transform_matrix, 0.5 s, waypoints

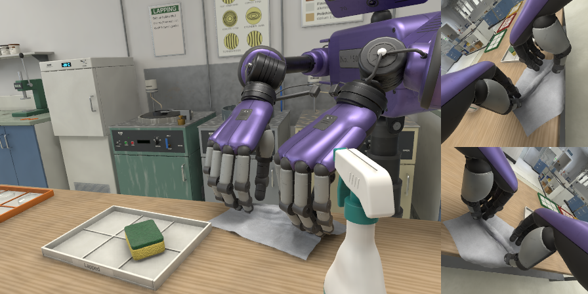R 677 460 42, -1 2 -100, 69 72 1, 45, tips 27 46 218, 37 118 219, 7 117 219, -22 118 213, -48 122 191. L 590 598 46, 0 0 -100, -97 -24 0, 0, tips 26 -72 218, 37 -94 220, 7 -89 220, -22 -88 213, -49 -92 191. Camera 825 1170 373, -10 -96 -26, -99 13 -7
right matrix: -0.722 0.692 -0.010 0.677 0.691 0.722 0.020 0.460 0.021 0.008 -1.000 0.042; gripper: 0.045; thumb: 0.027 0.046 0.218; index: 0.037 0.118 0.219; middle: 0.007 0.117 0.219; ring: -0.022 0.118 0.213; little: -0.048 0.122 0.191
left matrix: 0.238 -0.971 0.002 0.590 -0.971 -0.238 -0.003 0.598 0.004 -0.001 -1.000 0.046; gripper: 0.000; thumb: 0.026 -0.072 0.218; index: 0.037 -0.094 0.220; middle: 0.007 -0.089 0.220; ring: -0.022 -0.088 0.213; little: -0.049 -0.092 0.191

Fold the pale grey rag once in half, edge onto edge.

right matrix: -0.727 0.687 -0.002 0.675 0.687 0.727 0.022 0.461 0.016 0.014 -1.000 0.024; thumb: 0.026 0.046 0.218; index: 0.037 0.117 0.219
left matrix: 0.238 -0.971 0.002 0.590 -0.971 -0.238 -0.003 0.598 0.004 -0.001 -1.000 0.045; thumb: 0.031 -0.110 0.201; index: 0.035 -0.072 0.211; middle: 0.008 -0.078 0.214
